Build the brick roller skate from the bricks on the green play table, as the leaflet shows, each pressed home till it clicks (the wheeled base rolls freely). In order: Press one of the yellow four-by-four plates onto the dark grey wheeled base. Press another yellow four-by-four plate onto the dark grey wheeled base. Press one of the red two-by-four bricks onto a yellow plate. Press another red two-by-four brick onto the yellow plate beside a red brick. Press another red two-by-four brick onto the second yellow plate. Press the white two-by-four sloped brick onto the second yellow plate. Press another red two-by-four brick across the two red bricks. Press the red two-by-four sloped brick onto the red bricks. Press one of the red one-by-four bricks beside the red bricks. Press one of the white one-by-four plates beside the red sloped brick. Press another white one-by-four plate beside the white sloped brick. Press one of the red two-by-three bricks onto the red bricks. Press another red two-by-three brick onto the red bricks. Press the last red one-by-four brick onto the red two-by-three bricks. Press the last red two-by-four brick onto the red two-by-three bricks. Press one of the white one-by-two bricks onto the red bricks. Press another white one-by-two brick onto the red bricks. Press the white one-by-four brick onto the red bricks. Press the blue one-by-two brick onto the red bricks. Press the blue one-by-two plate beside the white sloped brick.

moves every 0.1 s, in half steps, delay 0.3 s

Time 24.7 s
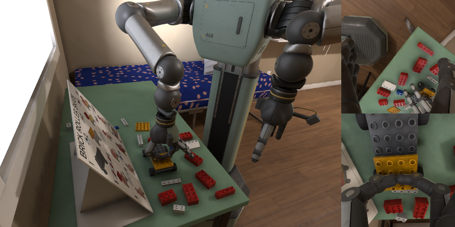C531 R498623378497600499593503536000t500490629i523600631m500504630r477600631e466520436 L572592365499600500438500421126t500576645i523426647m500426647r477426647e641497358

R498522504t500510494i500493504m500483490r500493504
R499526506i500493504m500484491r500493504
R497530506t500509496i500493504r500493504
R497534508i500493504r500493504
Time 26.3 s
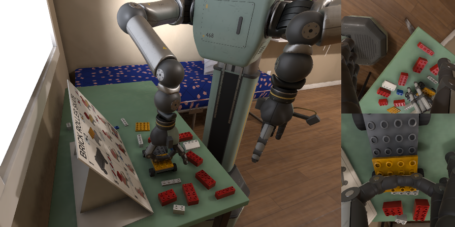C531 R498625377497600499593503536000t500492626i523578645m500504627r477578645e467520435 L572592365500600500438500421126t500576645i523426647m500426647r477426647e641497358

R487486495
R485494493
hold
Ri500500499
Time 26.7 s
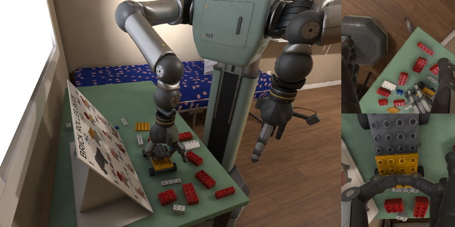C531 R498622377497600499593503536000t500492628i523578645m500503629r477578645e466519435 L572592365499600500438500421126t500576645i523426647m500426647r477426647e641497358

R500498502t500509494m500485490
R496498500t500505497i500495502m500491494r500496501
R492500497t500500499i500493503m500497498r500494502
R492506497t500498500i500498501m500500499r500499500
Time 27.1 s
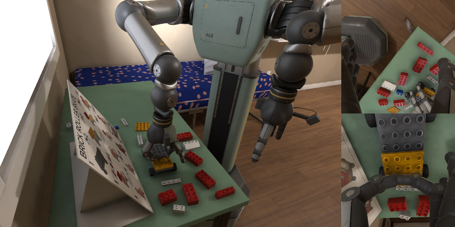C531 R496622376497600499593503536000t500492628i523578645m500503629r477578645e466518435 L572592365499600500438500421126t500576645i523426647m500426647r477426647e641497358

R496510500i500507497m500500499r500507497
R500514502i500512494r500511495
R500514502i500512494r500511494
R500514502i500509495m500499500r500508495
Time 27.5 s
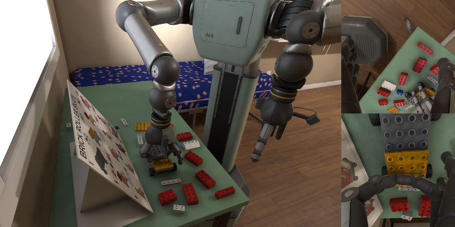C531 R495623375497600500593503536000t500489628i523574647m500504630r477575646e467519435 L572592365499600500438500421126t500576645i523426647m500426647r477426647e641497358

R500520504t500505498i500507496m500492496r500506496
R501524506t500509496i500501499m500487493r500501499
R499530506t500510496i500496503m500486492r500496503
R499530506i500494504r500495503 L498498500
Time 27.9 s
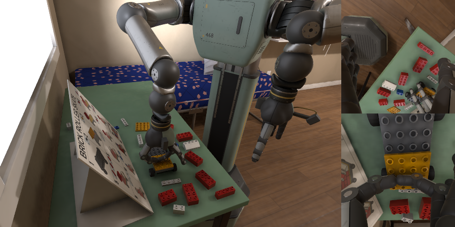C531 R495625375497600499593504535000t500489627i523587640m500504628r477587640e467520435 L572591365499600500438500421126t500576645i523426647m500426647r477426647e641497358

R499530508i500493504m500486494r500494503
Ri500496502r500494503
R499530508502500500500i500497501r500495503
Rt500510498i500497501m500485494
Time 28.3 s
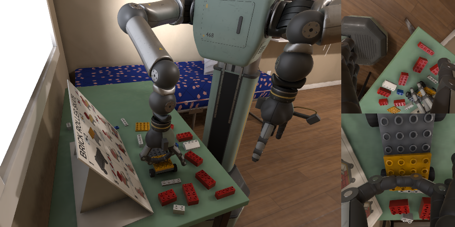C531 R495625374497600498593503535000t500491625i523584642m500503626r477584642e468521435 L572591365499600500438500421126t500576645i523426647m500426647r477426647e641497358

R497530510i500497501
hold
Rr500499500
hold
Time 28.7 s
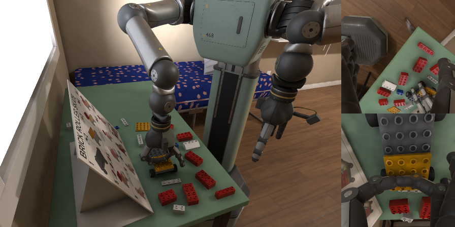C531 R495625374498600498593503535000t500491625i523579644m500503626r477579645e467521435 L572591365499600500438500421126t500576645i523426647m500426647r477426647e641497358

R499526510
R499516510
R499506508t500510497
R499498508
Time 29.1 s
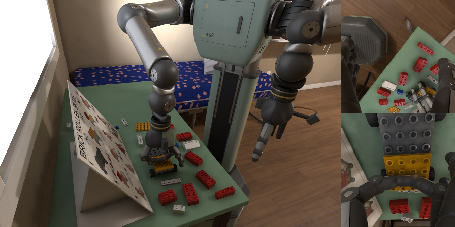C531 R495625374497600498593503535000t500491625i523578645m500503626r477578645e467521435 L572591365499600500438500421126t500576645i523426647m500426647r477426647e641497358

R499492506
R500484504m500484490
R500480504t500510494
R500486504
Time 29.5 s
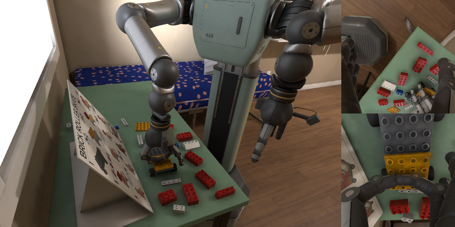C531 R495625375497600499593503535000t500491627i523578645m500503629r477578645e467520435 L572592365500600500438500421126t500576645i523426647m500426647r477426647e641497358

hold
R500498502
hold
R497488508500496500500t500506496i500502499m500489492r500502499
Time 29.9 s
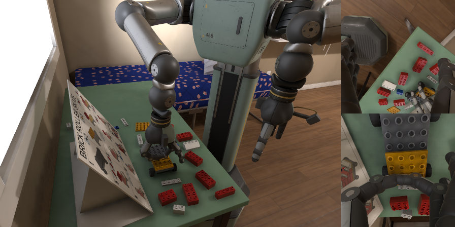C531 R495622375497600499593503536000t500491628i523578645m500503629r477578645e466519436 L572591365499600500438500421126t500576645i523426647m500426647r477426647e641497358

R494468519500488500500t500492501i500511495m500506500r500512494
R488464537500480498500t500476505i500515491m500526505r500518490
R484476556500470498500t500472505i500517489m500533506r500516490
R479490567500464498500i500513491m500527504r500513491
R477496569500460500500i500510493m500514501r500509492
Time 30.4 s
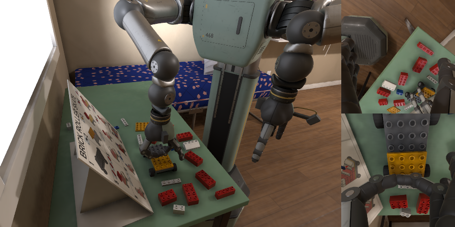C531 R494619377497600499592503539000t500490628i523582643m500504629r477581644e464516437 L572591365499600500438500421126t500576645i523426647m500426647r477426647e641497358

R475498569502460500500i500506495 L500498502
R477500571502462498500t500498500m500501500
R477500569502462498500
R477498569502462500500e468480541
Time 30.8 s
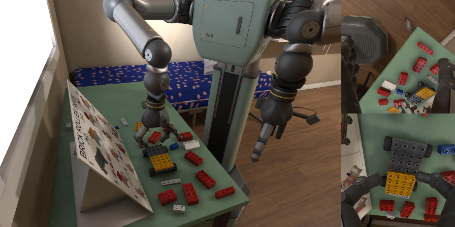C531 R490616390498600498579502561052t500465633i523600631m500534635r477599632e453512446 L572591365500600500438500421126t500576645i523426647m500426647r477426647e641497358

R477500571502462500500t500501500m500499500
R479500569502462500500
R477500571502462500500
R477498571502462500500
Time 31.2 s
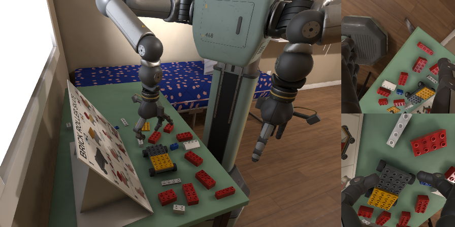C531 R485616405500600499558501582055t500463633i523601630m500536635r477602629e445508456 L572591365499600500438500421126t500576645i523426647m500426647r477426647e641497358

R477498569502462500500
R477500569502462500500
R477502569502462500500
R477504569504462500500e481492550
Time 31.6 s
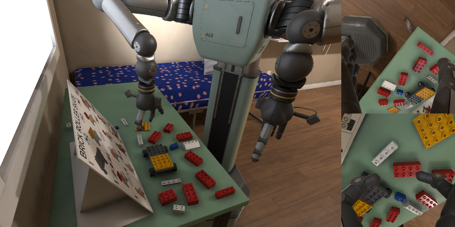C531 R480616420500600500532500595054t500464633i523601630m500535635r477602629e438506467 L572591365499600500438500421126t500576645i523426647m500426647r477426647e641497358

R480516560504466500500e486500540
R486532544502470500500e489522527
R493532527500478500500e492530517
R495518513500490502500r500500501
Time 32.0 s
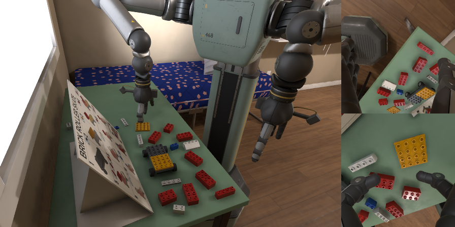C531 R475616435500600502503498600053t500464633i523601630m500535635r477602629e433504479 L572591365500600500438500421126t500576645i523426647m500426647r477426647e641497358

hold
R502498502500500500500
R502498502r500499500
hold
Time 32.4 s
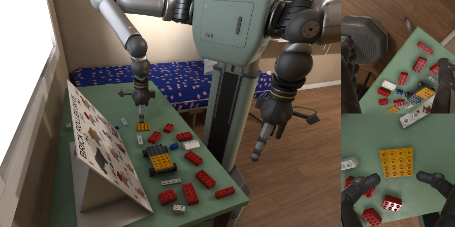C531 R473622441500600502487498599053t500464633i523601630m500535635r477603629e431508484 L572591365500600500438500421126t500576645i523426647m500426647r477426647e641497358

R500510500r500501499
R502528500r500502498
R504542500
R502544500r500504497
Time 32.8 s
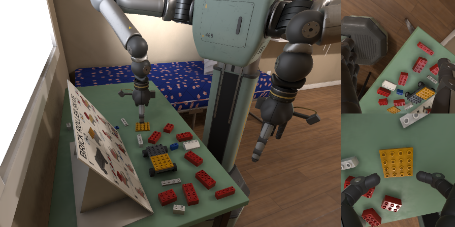C531 R473622441500600502487498599054t500464633i523601630m500535635r477600631e431508484 L572591365500600500438500421126t500576645i523426647m500426647r477426647e641497358

R500536502500500500500e502538496 Le498502498
R500528502r500503497e502538502
R500520502r500501499e500528504
hold
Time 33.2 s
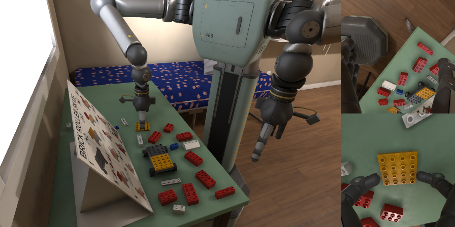C531 R473630441500600503487497599054t500464633i523601630m500535635r477600632e432514481 L572591365500600500438500421126t500576645i523426647m500426647r477426647e641497358

hold
Rm500500503
Rm500500504
Rm500494499
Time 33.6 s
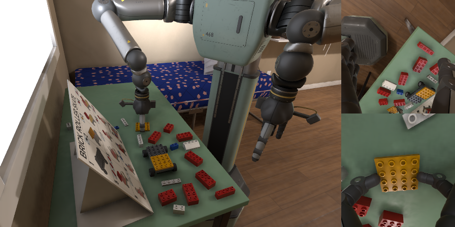C531 R474633441500600503487497599054t500464633i523601630m500535632r477603629e431518482 L572591365499600500438500421126t500576645i523426647m500426647r477426647e641497358

R500510502498500500500m500493498
hold
R500506502t500502499i500501499m500498500
Rt500505498i500499500m500493499r500497502
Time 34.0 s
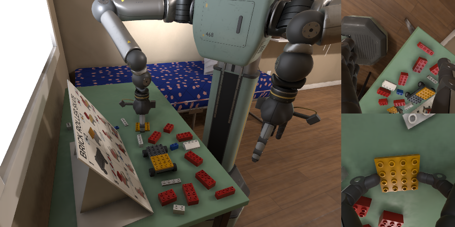C531 R474633441499600504487496599053t500463632i523601630m500534631r477603629e432519481 L572591365499600500438500421126t500576645i523426647m500426647r477426647e641497358

Rt500505499i500499501r500495504
Ri500499501r500495504
hold
Ri500499500r500496503
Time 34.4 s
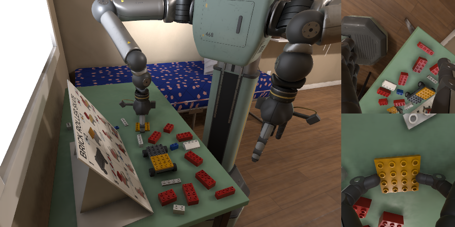C531 R474633441499600503487497599051t500464631i523599632m500533630r477601630e432519481 L572591365500600500438500421126t500576645i523426647m500426647r477426647e641497358

hold
R500504502
R500502502i500497502r500499501
R500500502
R500498502
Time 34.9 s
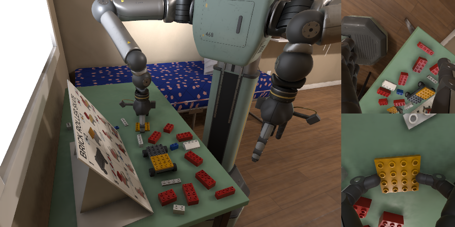C531 R474633441499600503487497599051t500464631i523597633m500533630r477596634e431519482 L572591365499600500438500421126t500576645i523426647m500426647r477426647e641497358

R500496502
R500494502
R500482502500502500500
R500466502500506500500t500505499i500498502m500492498r500498501
R500452502500514500500t500506498i500497502m500491497r500497502
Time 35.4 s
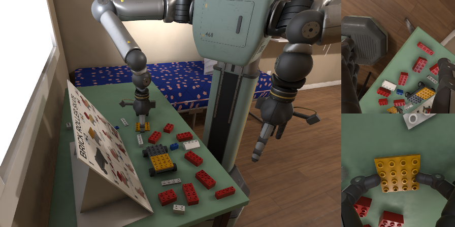C531 R473633441499600503487497599050t500465632i523595635m500532631r477595635e431519482 L572591365500600500438500421126t500576645i523426647m500426647r477426647e641497358

R502444500500526500500
R503444492500532500500t500508497i500497502m500490496r500497502
R508450479500534500500i500497502m500489496r500497502
R515462466500536500500t500509497i500497502m500487496r500496502
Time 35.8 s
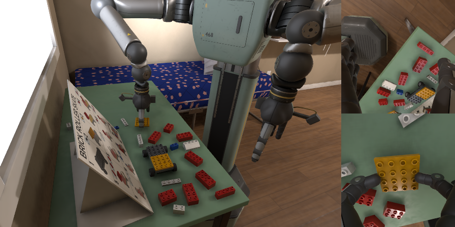C531 R474625441500600503495497600050t500464632i523593637m500532631r477593637e431515484 L572591365500600500438500421126t500576645i523426647m500426647r477426647e641497358

R520476456500536500500i500497502r500496502
R521488450500536500500t500510496i500497502m500486495r500497502
R521496450500534500500t500511496i500496502m500485495r500497502
R523498449500534500500i500496502m500484494r500497502e519500452
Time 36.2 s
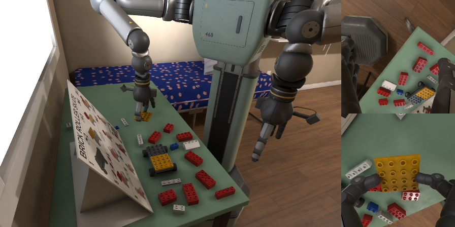C531 R476615435501600503522497598050t500464632i523589639m500532631r477589639e431510482 L572591365500600500438500421126t500576645i523426647m500426647r477426647e641497358

R523498447498536500500
R521498448498536500500t500513495i500497502m500482493r500497502
R521500450498534500500
R521500450500534500500t500514495i500496502m500481493r500496502
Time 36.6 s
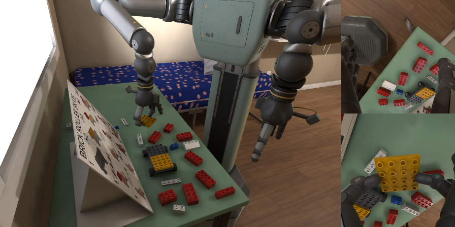C531 R480615423501600503547497588050t500464632i523585641m500532631r477585641e435510471 L572591365500600500438500421126t500576645i523426647m500426647r477426647e641497358

R521498450500534500500m500480492r500496502
R523498447498536500500i500496502r500496502
R523500449498536500500e532494457
R521502450498534500500e537484454
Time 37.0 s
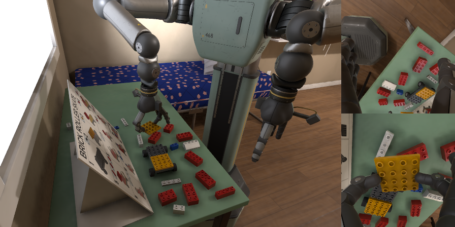C531 R485615411502600503568497573050t500464632i523582643m500532631r477582643e441512462 L572591365500600500438500421126t500576645i523426647m500426647r477426647e641498358

R519504448500534500500
R518514456500534498500
R511528473498528500500
R507528487498520500500
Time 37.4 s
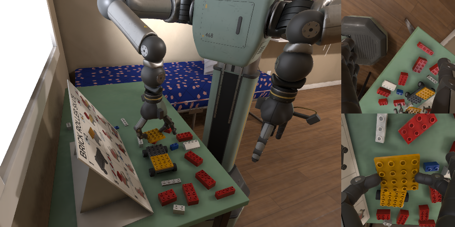C531 R490615399502600502585498552050t500464632i523579645m500532631r477579645e448511452 L572591365500600500438500421126t500576645i523426647m500426647r477426647e641497358

hold
hold
R500498502
hold
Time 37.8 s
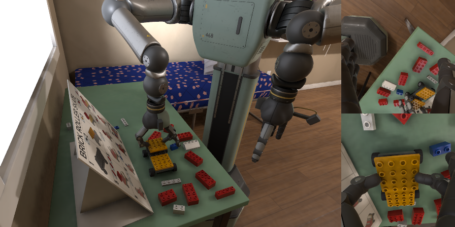C531 R492620393502600502594497535050t500464632i523579645m500532631r477579645e452516447 L572591365500600500438500421126t500576645i523426647m500426647r477426647e641497358

R500504500500500502500
R498512500498502504500
R500514498
R502512498t500515494i500499500r500498500
R502508500
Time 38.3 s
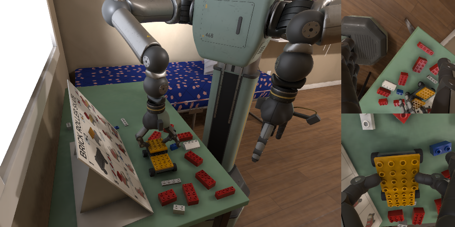C531 R492621393502600501594498535050t500464632i523579645m500532631r477579645e453517447 L572591365499600500438500421126t500576645i523426647m500426647r477426647e641497358

hold
hold
hold
R498498502500500502500
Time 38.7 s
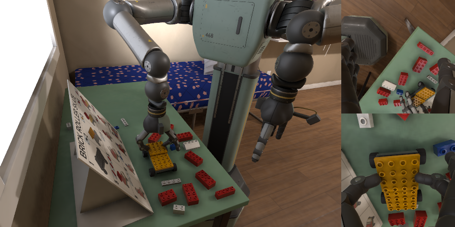C531 R492624392501600501594499534050t500464632i523578645m500532631r477577645e454518446 L572591365499600500438500421126t500576645i523426647m500426647r477426647e641498358

hold
R500502502
R500504502
R500504502
hold
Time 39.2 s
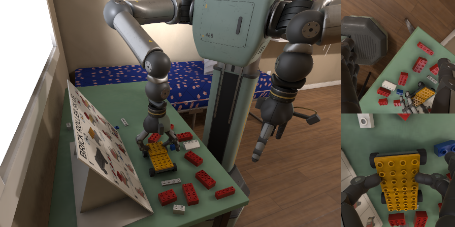C531 R492624392500600501594500534050t500464632i523577645m500532631r477577645e454518445 L572591365499600500438500421126t500576645i523426647m500426647r477426647e641497358

hold
Rt500511496m500484494
R500500502t500504499m500494499
R500498502t500500501m500500501
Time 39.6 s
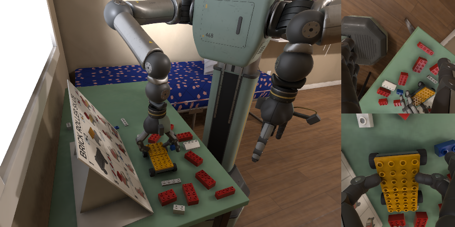C531 R492624392500600501594500534050t500465632i523577645m500532631r477577645e454519445 L572591365499600500438500421126t500576645i523426647m500426647r477426647e641497358

R500496502t500499501m500501501
R500492502t500499501m500502502
R500490502t500498502m500502502
R500490504t500498503i500511495m500504505r500510495
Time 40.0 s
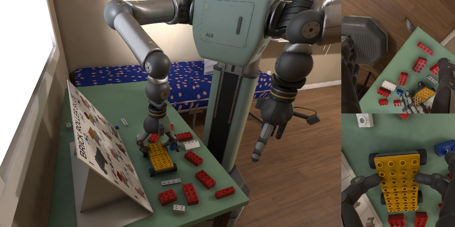C531 R492624392500600501594500534050t500464632i523577645m500532631r477577645e454519445 L572591365499600500438500421126t500576645i523426647m500426647r477426647e641498358

R500490504t500498503i500514492m500503505r500518490
R500492502i500517490
Ri500515490r500515490
Ri500511492r500510493
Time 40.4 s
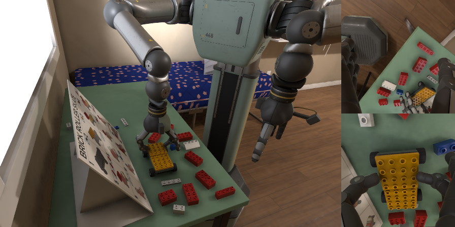C531 R492623392500600501594500534055t500462634i523580644m500535634r477579644e454518445 L572591365500600500438500421126t500576645i523426647m500426647r477426647e641497358

Rt500500499i500506495
Rr500503497
Ri500503497r500501499
Rr500501499
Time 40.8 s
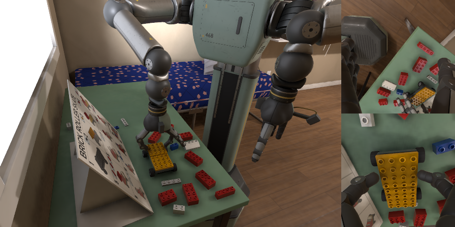C531 R492622392500600501594500534058t500461637i523600632m500537637r477599632e454517445 L572591365499600500438500421126t500576645i523426647m500426647r477426647e641497358

hold
Ri500504496
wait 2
Rt500503495i500502498m500497495
Rt500505493m500495493
hold
Ri500503497m500496497
Rt500501499m500496499
Rt500501500m500495500
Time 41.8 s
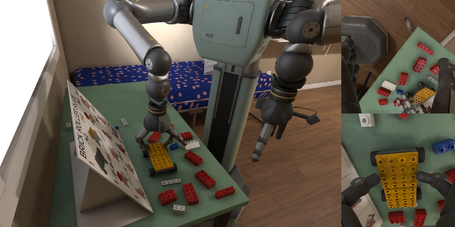C531 R492622392500600501594500534052t500464632i523600632m500533633r477602629e454517445 L572591365499600500438500421126t500576645i523426647m500426647r477426647e641497358

Rt500502501m500495500
Rt500503501m500495500
Rt500503501m500495500
Rt500506500m500495500
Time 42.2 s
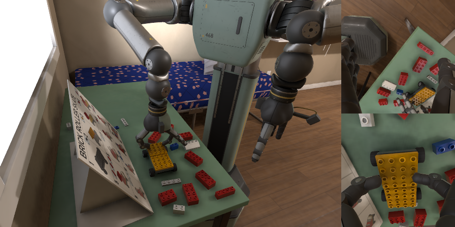C531 R492622392500600501594500534043t500467628i523599632m500528630r477602629e454517445 L572591365499600500438500421126t500576645i523426647m500426647r477426647e641497358

Rt500506500m500495500
Rt500505500m500495500
Rt500504500m500495500
Rt500504500m500495500
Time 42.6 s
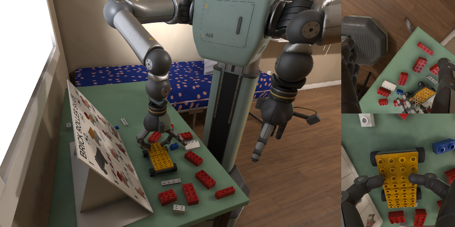C531 R492622392500600501594500534033t500471629i523599632m500522630r477602629e454517445 L572591365499600500438500421126t500576645i523426647m500426647r477426647e641497358

Rt500504500m500495500
Rt500504499m500495500
Rt500505499m500495500
Rm500495500
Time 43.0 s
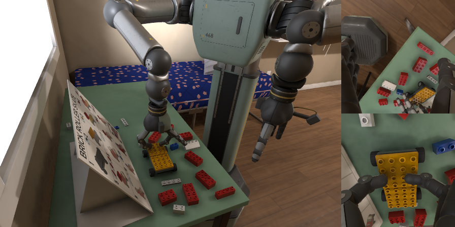C531 R492622392500600501594500534023t500476629i523599632m500516630r477602629e454517445 L572591365499600500438500421126t500576645i523426647m500426647r477426647e641497358

Rt500505500m500495500
Rt500505500m500495500
Rt500505500m500495500
Rt500505500m500496500
